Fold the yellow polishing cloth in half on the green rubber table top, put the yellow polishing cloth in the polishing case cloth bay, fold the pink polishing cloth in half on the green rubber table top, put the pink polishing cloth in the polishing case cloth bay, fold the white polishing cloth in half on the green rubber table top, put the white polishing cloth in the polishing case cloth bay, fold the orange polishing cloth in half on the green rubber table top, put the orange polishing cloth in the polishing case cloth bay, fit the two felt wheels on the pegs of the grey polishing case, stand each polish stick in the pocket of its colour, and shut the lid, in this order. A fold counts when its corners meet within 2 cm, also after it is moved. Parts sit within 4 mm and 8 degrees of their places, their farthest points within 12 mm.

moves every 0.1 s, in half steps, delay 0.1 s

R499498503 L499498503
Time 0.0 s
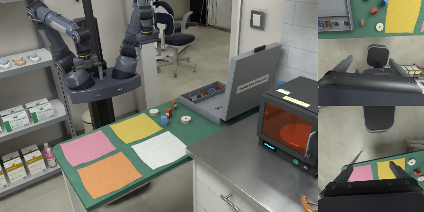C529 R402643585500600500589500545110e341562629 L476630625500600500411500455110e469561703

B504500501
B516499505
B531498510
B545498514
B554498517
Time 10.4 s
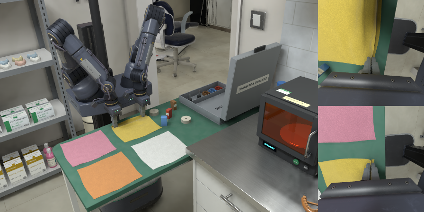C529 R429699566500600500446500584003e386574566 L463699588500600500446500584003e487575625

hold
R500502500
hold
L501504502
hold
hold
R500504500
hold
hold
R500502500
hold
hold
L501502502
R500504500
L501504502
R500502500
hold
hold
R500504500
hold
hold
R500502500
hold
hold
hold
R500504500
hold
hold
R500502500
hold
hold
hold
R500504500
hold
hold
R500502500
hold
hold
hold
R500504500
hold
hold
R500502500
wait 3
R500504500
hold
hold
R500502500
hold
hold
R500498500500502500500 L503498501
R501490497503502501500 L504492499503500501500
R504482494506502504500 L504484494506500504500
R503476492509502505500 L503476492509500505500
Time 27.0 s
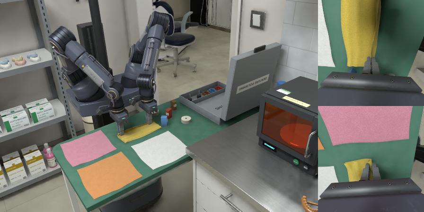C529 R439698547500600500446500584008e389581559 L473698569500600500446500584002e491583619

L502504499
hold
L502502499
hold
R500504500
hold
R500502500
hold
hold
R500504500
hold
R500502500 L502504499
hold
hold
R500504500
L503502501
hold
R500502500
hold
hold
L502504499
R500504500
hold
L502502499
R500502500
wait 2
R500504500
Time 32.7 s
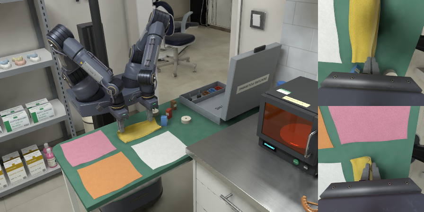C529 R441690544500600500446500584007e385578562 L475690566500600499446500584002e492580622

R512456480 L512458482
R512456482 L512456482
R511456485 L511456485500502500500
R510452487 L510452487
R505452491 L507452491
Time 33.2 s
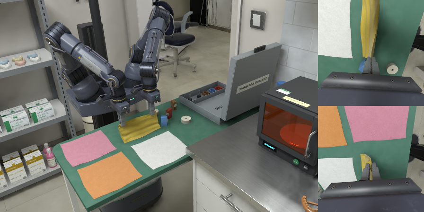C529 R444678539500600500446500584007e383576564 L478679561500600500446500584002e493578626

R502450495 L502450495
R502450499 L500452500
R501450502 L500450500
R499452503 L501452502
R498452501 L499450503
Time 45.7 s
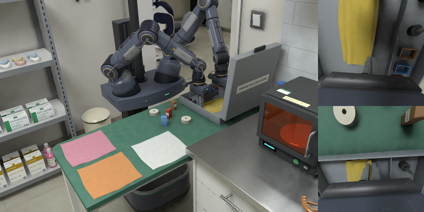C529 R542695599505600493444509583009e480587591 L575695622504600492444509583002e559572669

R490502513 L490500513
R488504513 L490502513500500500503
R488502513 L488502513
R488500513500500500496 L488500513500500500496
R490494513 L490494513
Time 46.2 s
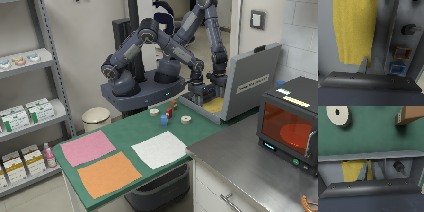C529 R539696602505600493444509582020e479585592 L573696625504600492444509583020e558571670

R491488510 L491488510
R495476504 L495476504
R499462498 L499462498
R507452486 L507452486
R513452478 L515452477
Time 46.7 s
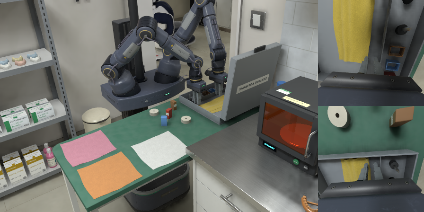C529 R539690603505600493444509582016e476582593 L572690626504600492444509583016e554568676

R510470483 L510468483
R503486492
hold
hold
hold
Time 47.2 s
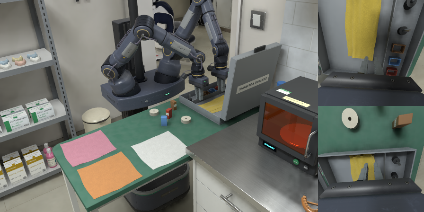C529 R541684600505600493444509582016e474581592 L574685623504600492444509583016e553568677

hold
hold
L497500499
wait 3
R504502494502500499494 L503502492502500499494
R511506485 L509506484503500501500
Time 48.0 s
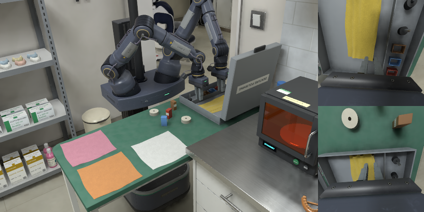C529 R541684600505600493444509582016e475581592 L574685623504600493444509583016e553568677

R518510476503500501500 L514510475505500502500
R521512472503500503500 L519510471505498502500
R521516472505498502500 L518512469
R519518473505498502500 L517516472503500501500
R513526480503500503500 L512524480505500502500
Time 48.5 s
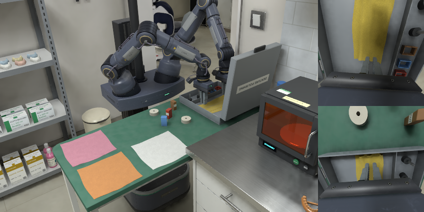C529 R547689593502600497443504582010e479589587 L580689615502600497444504583010e560573667

R508532488503500503500 L506532489505500502500
R503532497503500503500 L503532497505500502500
R498526501503500501500 L498524501
R496514501502500499500 L496512501
hold
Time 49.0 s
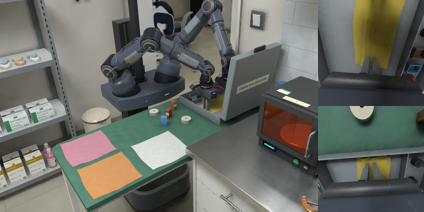C529 R548696591500600500443500582010e482595585 L581696614500600500444500583010e563577662

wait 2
R498500501 L498500501
hold
L498500501
R496500500
hold
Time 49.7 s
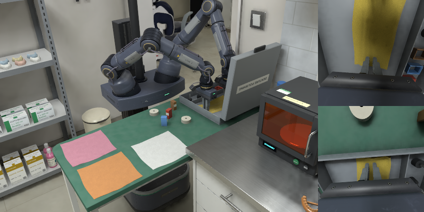C529 R548696591500600500443500582010e482595585 L581696614501600500444500583010e564578661

R498500501 L498500501
R499502498 L499500498
R502500495 L502500495
R503500492 L503500492
R503500492 L503500492
R501500493 L503500492
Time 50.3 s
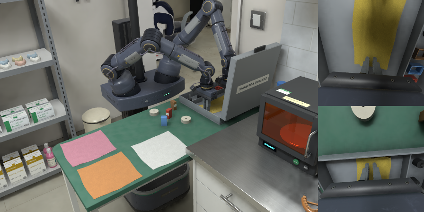C529 R549696590500600500443500582010e483596584 L582696612501600500444500583010e564578660

R501500493 L503500492
R503500492 L503498492
R501500493 L501498493
R501500497 L500500496
hold
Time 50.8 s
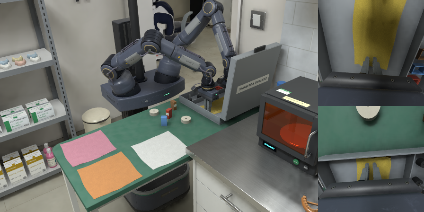C529 R550696588500600500443500582010e483597584 L583696610500600500444500583010e565579659

R498500501
hold
R498498501500500500525 L498498501500500500525
R498488501 L498488501
R498474501 L498474501
R496454501 L496454501
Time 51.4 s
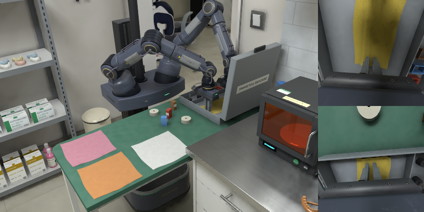C529 R551694588500600500443500582023e483595584 L583694610500600500444500583017e564578661

R496438501 L496438500
R494422500500502500500 L493424499
R486412497 L487414499500502500500
R458422493 L461422494
R431444489 L435442489
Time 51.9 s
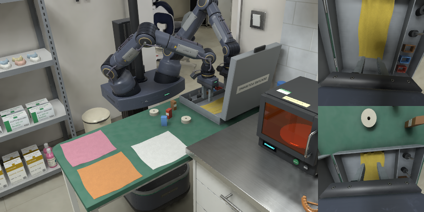C529 R547675588500600500444500583035e474585585 L580675610501600500444501583035e556570669

R412472484 L414470485
R405490482500502500500 L407488483
R403498483 L403498485
R401496484 L403498485500502500500
R401496484 L403496483
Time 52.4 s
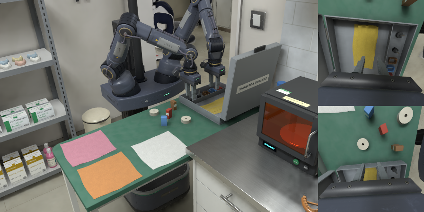C529 R522671583501600500445501583035e453574583 L556671605501600500445500583035e550567669

R400498482501502502500 L403498483
R400498482 L403498483
R403498483 L403498485
R403496483 L403498485501502502500
R405496484 L408496485
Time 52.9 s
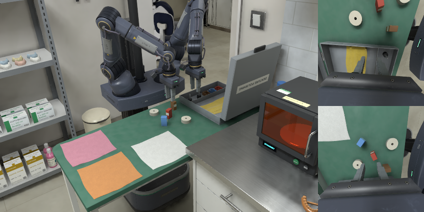C529 R496670578500600500446500584035e432567586 L530671600501600500446500584035e545566662

R418498488 L419498487
R434498490500502500500 L434498490
R450498494 L451498491
R466498496 L468498496
R484498498 L482498499
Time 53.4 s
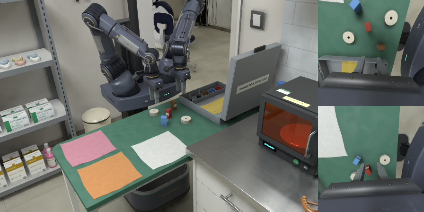C529 R481670575501600500446500584035e420565591 L515670598500600501446500584035e540566656

L494498500498500501500
hold
L501500504
R499500503
hold
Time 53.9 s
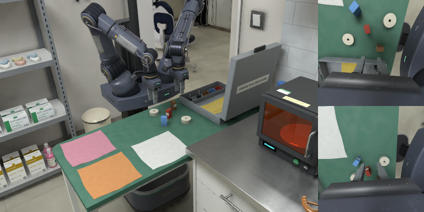C529 R479670575500600500446500584035e419564591 L514670597500600500446500584035e540566655

L501498502
L503498503
hold
hold
L498500501
hold
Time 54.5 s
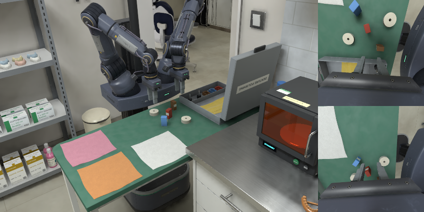C529 R479670575500600500446500584035e419564591 L514670598500600500446500584035e540565656

B500498500
B499492500
B497483500
B496474500
B495465500
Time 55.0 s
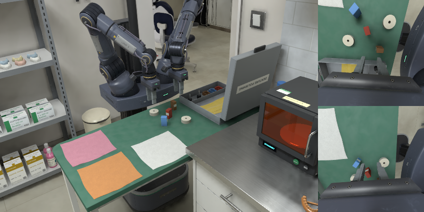C529 R477670574500600500446500584035e416564590 L512670596500600500446500584035e537566654

B493457501
R496500500500500500500 B492451501
R499498503 B491444501
B491439500
B490435500
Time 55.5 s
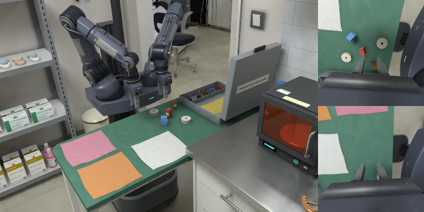C529 R451670563500600500446500584035e388564578 L486670585500600500446500584035e509566642

B489431500
B489430501
B489431501
B489432501
B489432500
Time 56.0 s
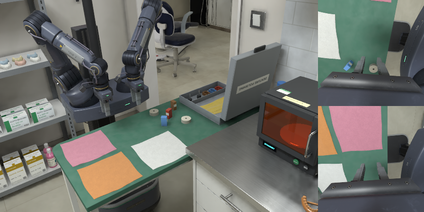C529 R417670548500600500446500584035e353564563 L452670571500600500446500584035e474566627

B490436500
B491440500
B492446501
B493452501
B494460500
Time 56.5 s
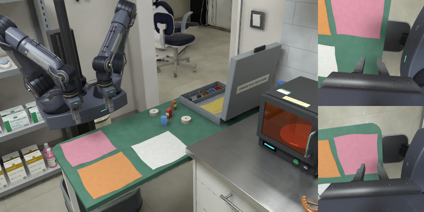C529 R387670535500600500446500584035e325564550 L422670557500600500445500584035e445566614

B495468500
B496476500
B497485500
hold
hold
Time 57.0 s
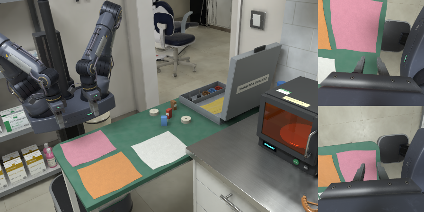C529 R375670529500600500446500584035e315564545 L410670552500600500445500584035e435566610

hold
hold
hold
hold
hold
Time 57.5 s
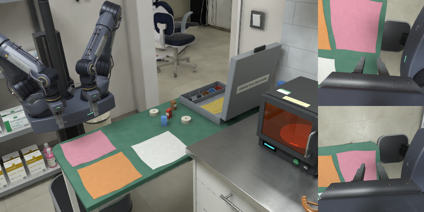C529 R375670529500600500446500584035e314564545 L410670552500600500445500584035e435566610

R499514503 L499514503
R499532503 L499532503
R500548500 L500548500
R500554500 L500556500
R499556503 L499558503
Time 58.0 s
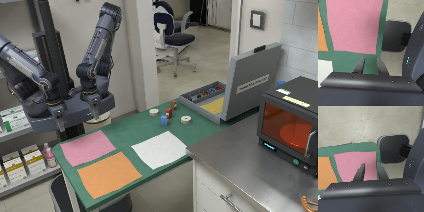C529 R375678529500600500446500584035e320567540 L410678552500600500445500584035e435568603

R499558503 L497558503500502500500
R499558503 L498556501
R499558503 L498556501
R500548500 L499548503
R500536500 L499538503
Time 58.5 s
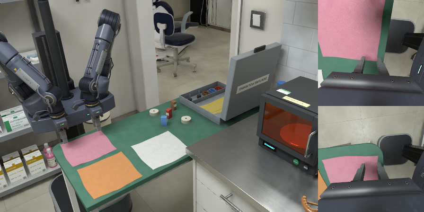C529 R375693529500600500446500584035e328571534 L409692552500600501446500584035e434573594

R499520503 L499522503
hold
hold
hold
hold
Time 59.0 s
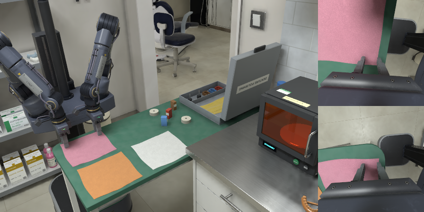C529 R375698529500600500446500584035e332573531 L409698552500600500446500584035e434575590

hold
R503500501
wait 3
R501500502
R501502502 L501502502
R501504502 L501504502
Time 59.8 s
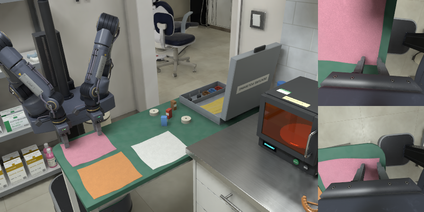C529 R375698529500600500446500584035e333573531 L409698552500600500446500584035e434575590

R499504503 L498504501
R499502503 L498504501
R499504503 L499504503
R499504503500502500493 L499504503500500500494
hold
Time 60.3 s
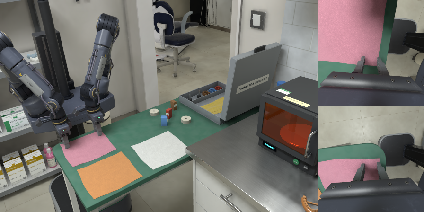C529 R375699529500600500446500584035e333574531 L409699552500600500446500584035e433575589

R499504503500500500500 L499504503500500500494
R499502503500500500504
hold
hold
R500504500500500500494 L501502502500500500493
hold
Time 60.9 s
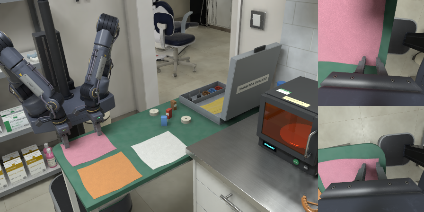C529 R375699530500600500446500584029e333574531 L409699552500600500446500584024e433576589

L500504500
R500502500
hold
hold
R498504501500500500494 L501502502498500501495
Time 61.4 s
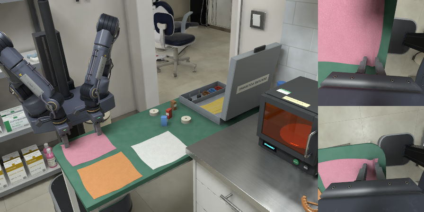C529 R375699529500600500446500584024e333574531 L409699552500600501446500584023e434576589

hold
R499502503 L501504502499500498495
hold
hold
R498504501
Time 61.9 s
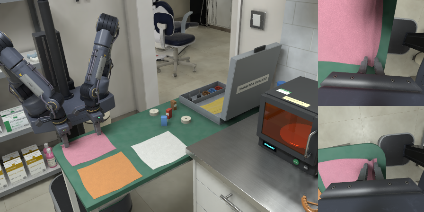C529 R375699529500600500446500584018e333574531 L409699552500600500446500584019e433575589

R498504501500500500494 L500502500500500500493
hold
L500504500
hold
R498502501
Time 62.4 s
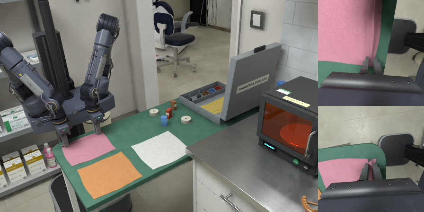C529 R375699529500600500446500584013e333574531 L409699552500600500446500584013e433576589

hold
R498504501500500500496 L500502500498500501496
hold
L500504500
hold
hold
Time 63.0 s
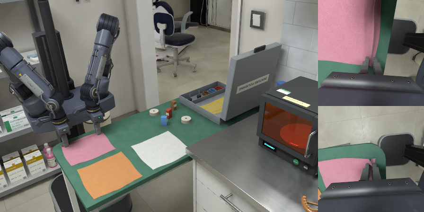C529 R375699529500600500446500584009e333574531 L409699552500600500446500584008e434576589

hold
L501504502500500500495
R498502501
R498502501498500501495
L501502502
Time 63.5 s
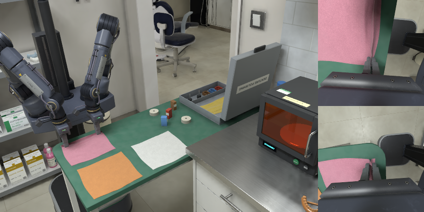C529 R375699529500600500446500584009e333574531 L409699552500600500446500584002e434576589

R498504501500500500500
L501504502
hold
hold
R500502500
hold
R498504501
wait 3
R500502500
hold
R498504501
hold
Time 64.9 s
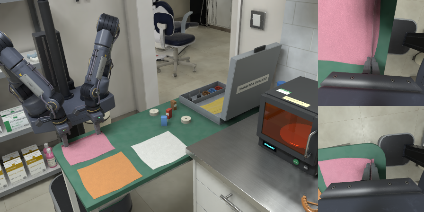C529 R375699529500600500446500584003e333574531 L409699552500600500446500584002e434576589

hold
hold
R498502501
hold
R500504500
hold
hold
hold
hold
R498502501
hold
hold
R498504501
hold
hold
hold
hold
R500502500
hold
hold
R498504501
hold
hold
hold
hold
R498502501
hold
hold
R500504500
hold
hold
hold
R498502501
hold
hold
R498504501
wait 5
R500502500
hold
R498504501
hold
hold
hold
R498502501
hold
hold
R500504500
hold
hold
hold
R498502501
hold
hold
R498504501
hold
hold
hold
